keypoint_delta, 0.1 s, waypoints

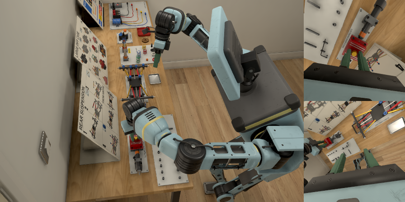R 27 842 1049, -17 96 -23, 17 26 95, 56. L -71 1043 746, 0 100 0, -92 0 -39, 21. Base. Camera 1147, 0 73 68, 100 0 0

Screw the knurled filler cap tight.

R500500500500501500500500500 L500500500500500501500500500 B500501500
